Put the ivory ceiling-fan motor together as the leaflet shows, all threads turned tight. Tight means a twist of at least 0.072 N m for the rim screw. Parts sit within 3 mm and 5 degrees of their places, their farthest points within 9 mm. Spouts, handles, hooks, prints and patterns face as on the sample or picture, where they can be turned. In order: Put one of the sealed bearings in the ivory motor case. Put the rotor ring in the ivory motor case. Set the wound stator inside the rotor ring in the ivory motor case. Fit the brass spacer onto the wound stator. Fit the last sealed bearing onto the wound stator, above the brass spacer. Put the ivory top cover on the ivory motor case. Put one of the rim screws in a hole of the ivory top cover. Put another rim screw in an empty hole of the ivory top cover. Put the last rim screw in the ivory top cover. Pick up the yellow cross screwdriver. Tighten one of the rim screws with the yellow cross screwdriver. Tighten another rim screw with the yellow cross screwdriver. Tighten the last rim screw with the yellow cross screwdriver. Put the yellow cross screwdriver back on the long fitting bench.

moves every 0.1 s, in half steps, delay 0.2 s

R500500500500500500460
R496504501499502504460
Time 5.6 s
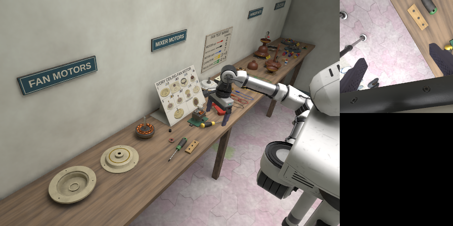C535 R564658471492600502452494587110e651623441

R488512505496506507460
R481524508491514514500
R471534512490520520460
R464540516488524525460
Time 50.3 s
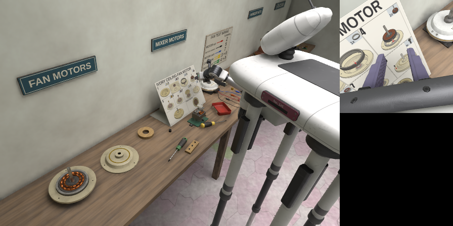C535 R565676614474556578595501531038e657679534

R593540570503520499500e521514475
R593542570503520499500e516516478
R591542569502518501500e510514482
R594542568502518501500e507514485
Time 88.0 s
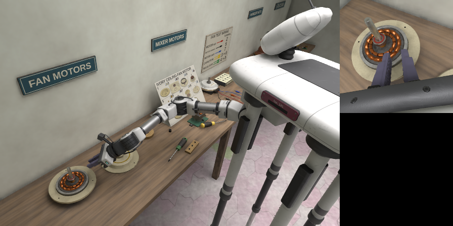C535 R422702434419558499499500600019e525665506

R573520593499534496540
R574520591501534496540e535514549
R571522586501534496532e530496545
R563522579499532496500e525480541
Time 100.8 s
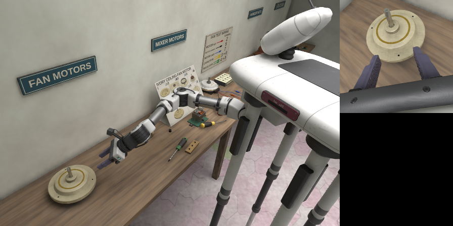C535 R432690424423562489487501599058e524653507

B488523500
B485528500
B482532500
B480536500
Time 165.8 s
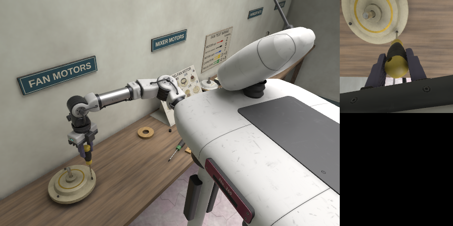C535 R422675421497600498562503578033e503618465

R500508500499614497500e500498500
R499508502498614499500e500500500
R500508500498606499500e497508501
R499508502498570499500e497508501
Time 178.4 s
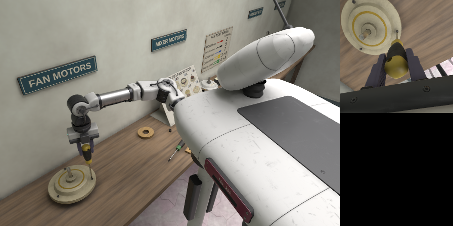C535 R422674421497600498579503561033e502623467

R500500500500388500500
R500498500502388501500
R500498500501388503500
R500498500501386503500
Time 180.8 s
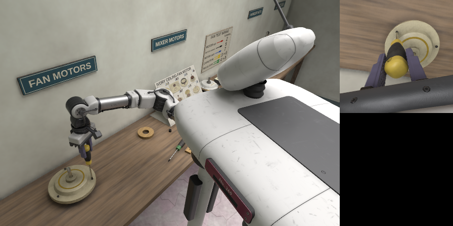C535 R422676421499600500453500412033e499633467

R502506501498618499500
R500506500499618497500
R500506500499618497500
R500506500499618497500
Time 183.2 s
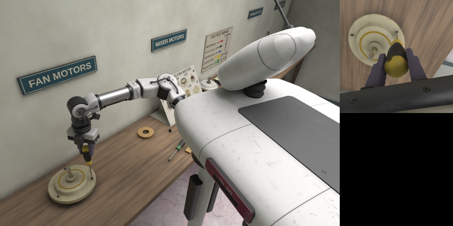C535 R422676421497600499598503480033e503616465

R500496500e499506502
R500488500500494500500e496518505
R500486500500458500500e495532509
R500492500500416500500e494538511
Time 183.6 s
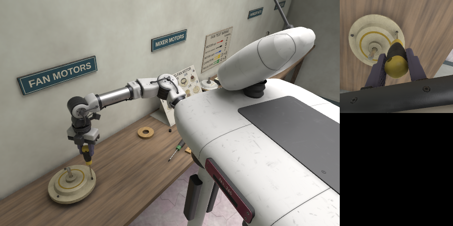C535 R422675421497600499598503480033e503618465

R500498500502390501500e494528506
R498500499502386501500
R501500498502384501500e497510501
R500498500499384502500
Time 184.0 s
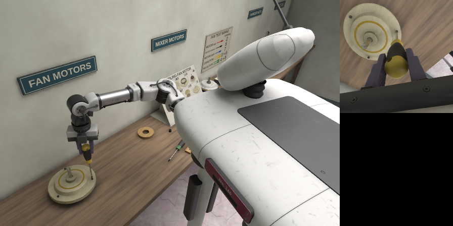C535 R422674422497600499593503537033e502624467

R500498500499384502500
R500500500502386501500
R500500500502386501500
R500500500502384501500
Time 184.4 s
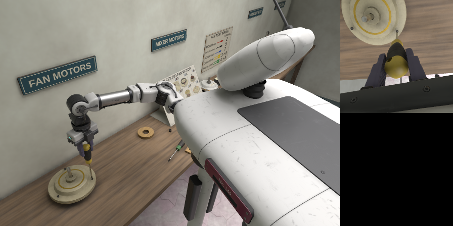C535 R422674421498600497538503592033e501627467

R502500501500384500500
R501498498499384502500
R500498500499384502500
R500500500502384501500
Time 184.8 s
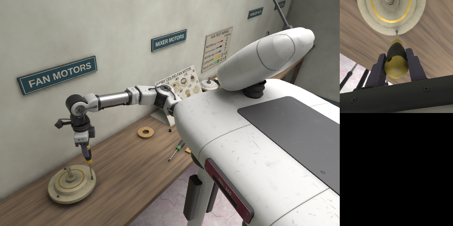C535 R422674421499600498461502592033e500630467

R500500500502384501500
R500500500502386501500
R500498500501386503500e498502499
R500498500502384501500
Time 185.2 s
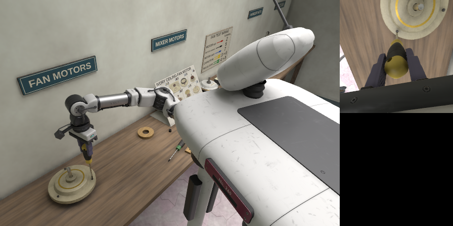C535 R422674421500600498406501535033e499633467

R500498500502384501500e501488498
R500500500500384500500e504484499
R501500503500384500500
R502500501502384501500
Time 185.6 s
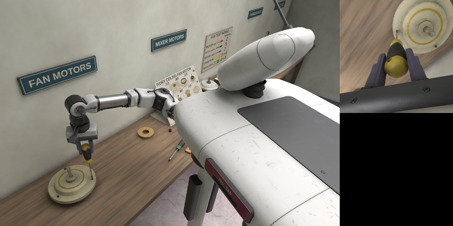C535 R422674421500600500409500458033e499631467

R500498500502386501500
R498500499502392501500
R498508499500428500500
R500516500500478500500
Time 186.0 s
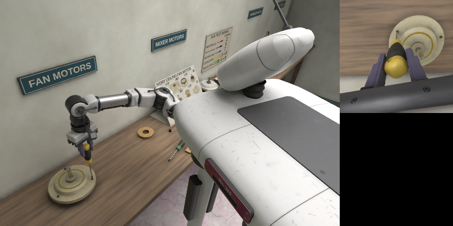C535 R422674422499600500467500406033e499633467

R500512500500540500500
R502504501500586500500
R500504500498610499500
R500504500498616499500
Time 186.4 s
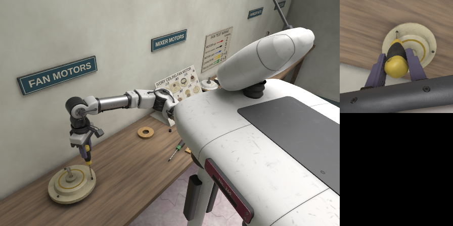C535 R422676421499600500470500405033e499633467

R500504500499616497500
R500504500499616497500
R500504500499616497500
R500504500498616499500
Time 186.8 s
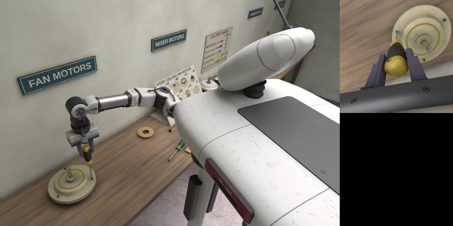C535 R422676421500600499411499455033e500630467

R500504500500616500500
R501504498501616498500
R500504500499616497500
R500504500498616499500e506490502
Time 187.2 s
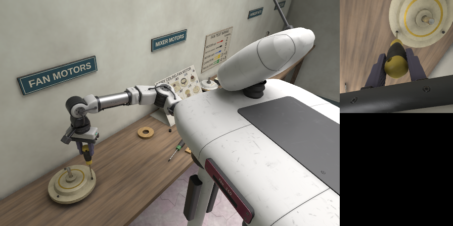C535 R422676421499600499405500532033e501626466

R502504501498616499500
R500504500499616497500e504496501
R500504500499616497500
R500504500499616497500
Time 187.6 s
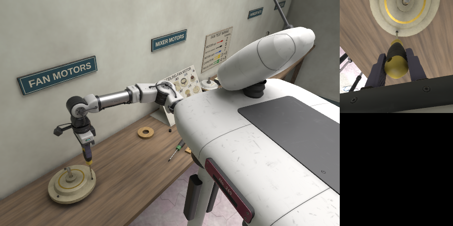C535 R422676421499600498457501590033e502624467

R500504500498616499500
R500504500498616499500
R500504500499616497500
R500504500499616497500e504480495
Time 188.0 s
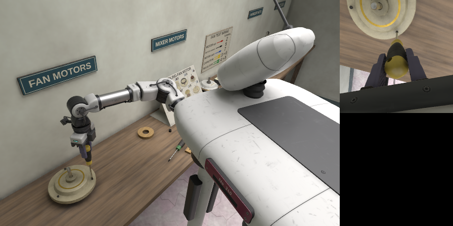C535 R422676421498600498535503594033e503620466

R500504500499616497500e501494498
R500504500498616499500e497508501
R500504500498616499500e497512503
R500504500498606499500
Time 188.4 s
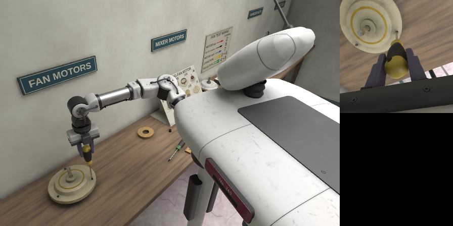C535 R422676421497600498592503540033e503618465

R500496500
R500488500500504500500
R500488500502446501500
R501492498502408501500
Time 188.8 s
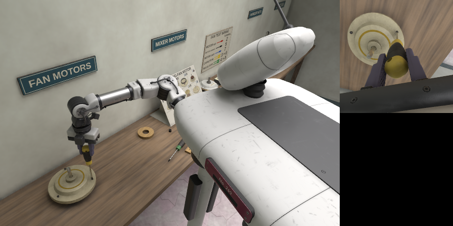C535 R422676422497600499599503485033e503617465

R499498497502390501500
R498498499502388501500
R500500500500388500500
R502500501500388500500
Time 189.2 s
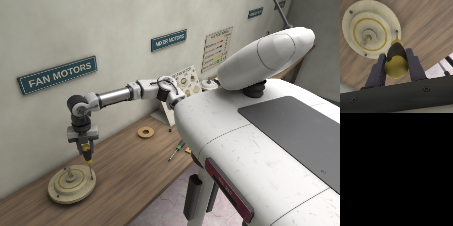C535 R422674421497600499589503545033e502621466

R500500500499388502500
R500498500501386503500
R500498500501386503500
R501498498502386501500
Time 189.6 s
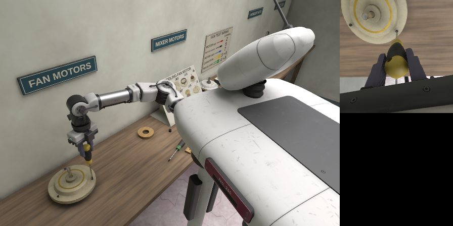C535 R422674421498600497532503595033e502626467

R500500500502388501500
R500500500502388501500
R502500501500388500500
R500498500500386500500
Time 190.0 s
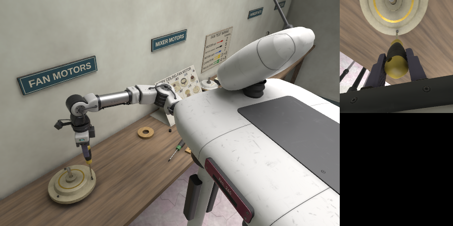C535 R422674421499600498456501590033e500629467

R500500500502386501500
R500498500501388503500
R500498500502388501500
R500498500500386500500
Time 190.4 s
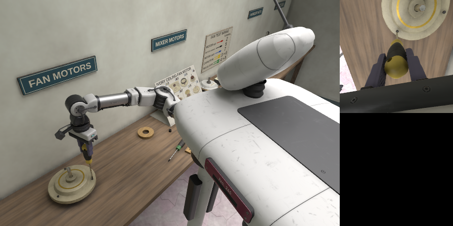C535 R422674422500600499405500532033e499632467

R500500500500386500500e500502500
R500500500502388501500
R500500500502388501500
R500500500502386501500e503486499
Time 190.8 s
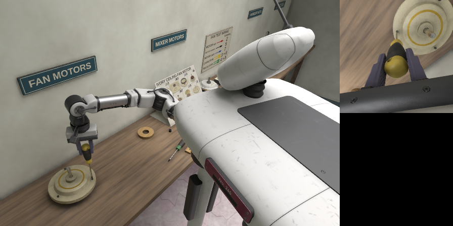C535 R422674422500600499410500456033e499633467

R500500500500386500500
R502498501501394503500
R500498500500432500500
R499498502500472500500
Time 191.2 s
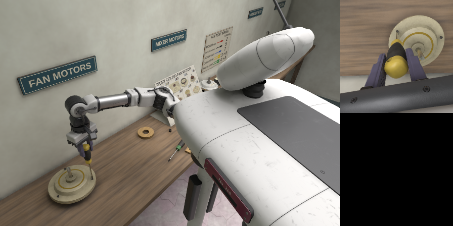C535 R422674421499600500468500405033e499632467

hold
hold
R501508498
R501516498500508500500
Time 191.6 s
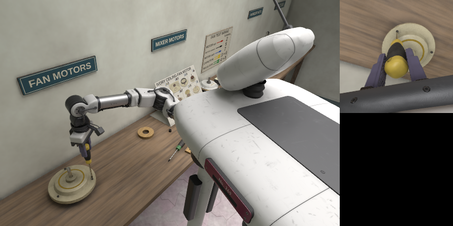C535 R422674422499600500488500401033e499632467

R501514498500544500500
R500504500500586500500
R500504500498610499500
R499504502498616499500
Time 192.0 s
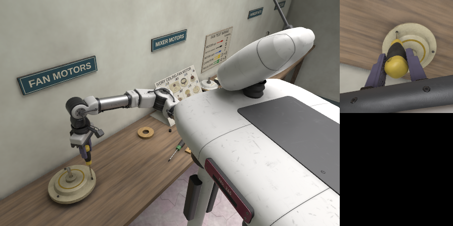C535 R422676421499600500470500405033e499632467

R500504500499616497500
R500504500499616497500
R500504500499616497500
R502504501498618499500
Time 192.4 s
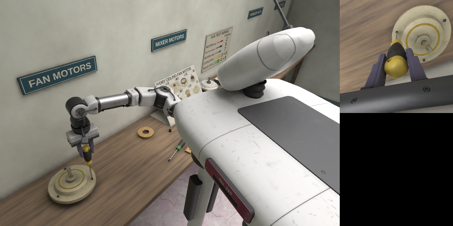C535 R422676421500600500411499454033e500629467

R502504501498618499500
R501506498499618497500
R500506500499616497500
R500506500499616497500
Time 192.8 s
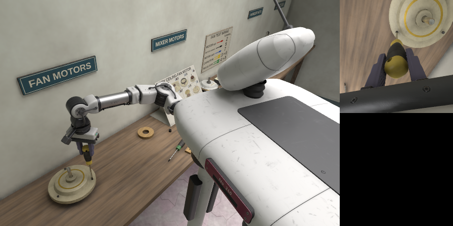C535 R422676421499600499405499532033e501625466

R500506500499616497500
R500506500497618497500
R500506500499618497500
R502506501498618499500
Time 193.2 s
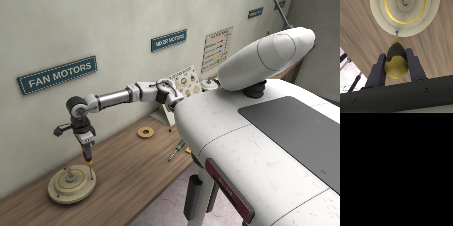C535 R422676421499600498457501590033e502620465

R501506498498616499500e504496501
R500506500496616499500
R500506500497616497500e499506502
R500506500496618499500e497506501
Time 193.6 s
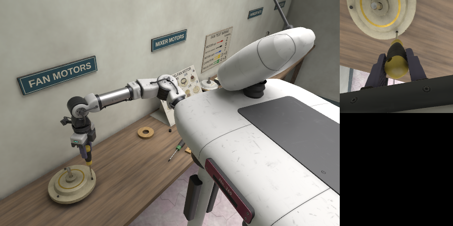C535 R422676421497600498535502594033e503618465

R500506500498618499500
R500506500498616499500e501504503
R500506500498616499500e496508501
R500504500498608499500
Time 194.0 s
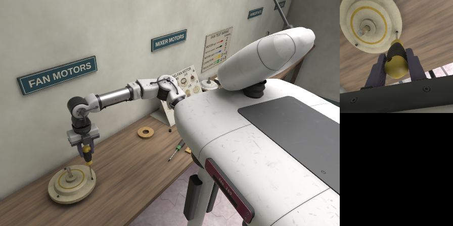C535 R422676421497600499592503540033e503617465

R500498500498562499500
R500490500498504499500
R500488500500446500500
R500492500500410500500
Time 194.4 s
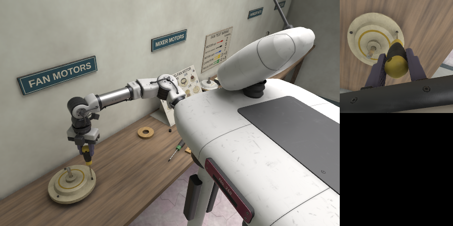C535 R422676421497600499599503485033e503617465

R500498500502392501500
R498498499501388503500
R499500497501388503500
R500500500502388501500
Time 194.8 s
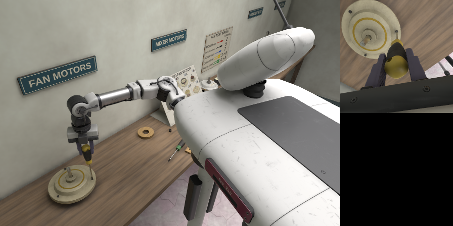C535 R422675421498600499589503545033e503621466

R502500501502388501500
R500498500500388500500
R500498500500388500500
R500500500502386501500
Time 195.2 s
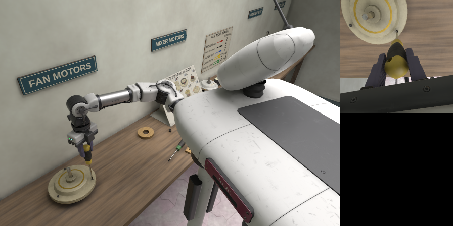C535 R422675421498600498532503595033e502625467

R500500500501386503500
R501500498499386502500
R502498501500388500500
R500498500502388501500
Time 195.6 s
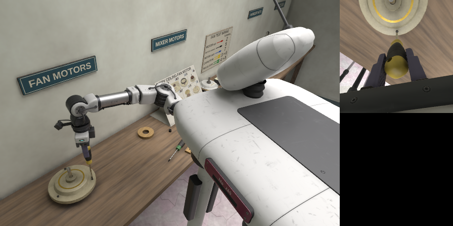C535 R422675421499600498456501590033e500629467

R500498500502388501500
R500500500502386501500
R500500500500386500500
R500500500500386500500
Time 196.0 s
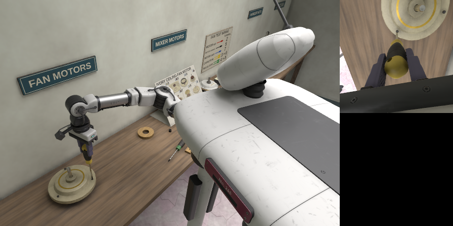C535 R422675421500600499405500533033e499632467

R500498500502388501500e502498501
R500498500501388503500e503484499
R500498500501388503500
R500500500500386500500
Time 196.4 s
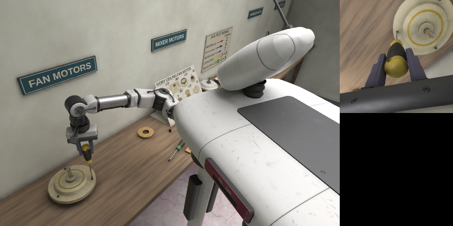C535 R422675421500600500410500456033e499632467

R500500500502386501500
R500500500502394501500
R500508500502430501500
R500514500500478500500
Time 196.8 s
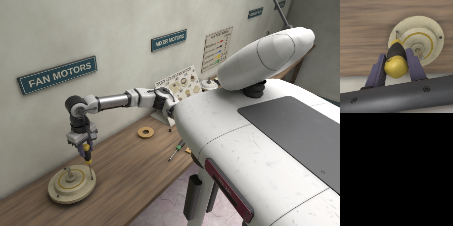C535 R422675421499600500467500405033e499633467

R500512500500538500500
R500506500498584499500
R500506500498610499500
R500506500499616497500
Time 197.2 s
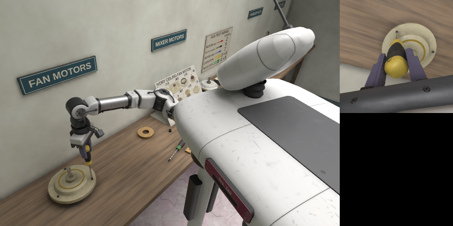C535 R422676421499600500471500404033e499633467

R500506500499616497500
R500506500499614497500
R502506501498616499500
R502506501498616499500
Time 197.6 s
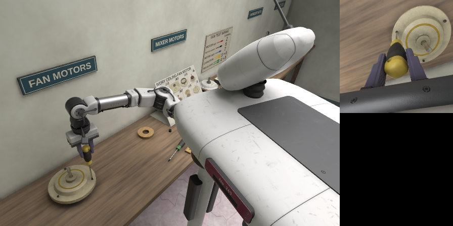C535 R422676421500600500412500453033e499630467

R500506500499616497500
R500506500499614497500
R501506498499616497500
R503506499498616499500
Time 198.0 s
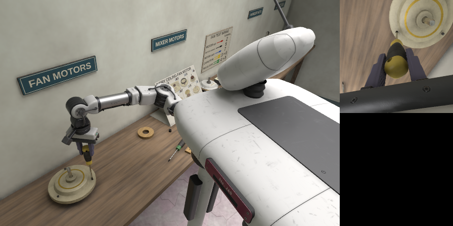C535 R422676421500600499404500529033e500627467

R501504498498616499500e504494501
R500504500496612499500
R500504500497594497500e500500500
R500504500498576499500
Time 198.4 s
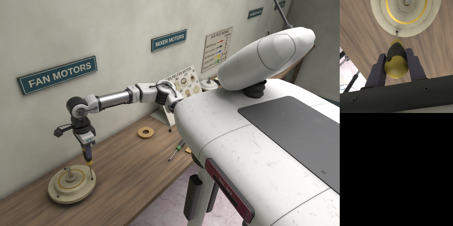C535 R422676421499600499453501588033e501624466

R501504498498564499500
R500504500498562499500
R500504500498560499500
R500504500498560499500
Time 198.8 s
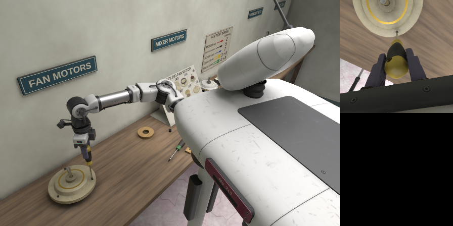C535 R422676421498600498502502600033e502622466

R500504500498560499500
R500504500498560499500
R500504500498548499500
R500500500500498500500
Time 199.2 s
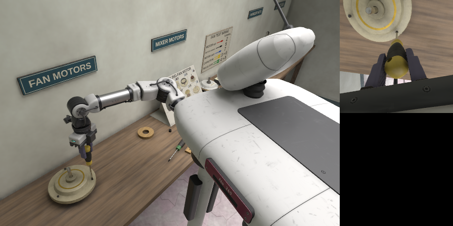C535 R422676421498600498541503591033e503620466

hold
hold
hold
hold
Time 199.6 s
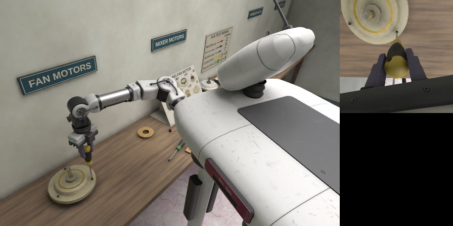C535 R422676421498600498544503590033e503620466

R499480497500498500500
R494462492502494501500
R479446472503484505500
R462446454504472508500
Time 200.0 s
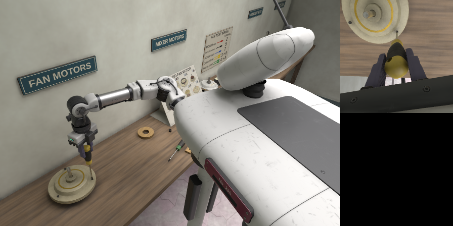C535 R422673421498600498543503590033e502618465

R442458438504464508500
R428478431502462507500
R420498428501462504500
R419510430500462500500
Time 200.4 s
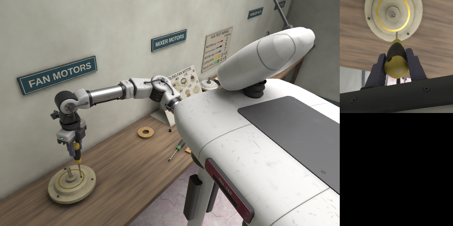C535 R411664410493600500522502598033e493616456

R423520438501462496500
R432526449501466492500
R450528465501474492500
R468524481500476494500
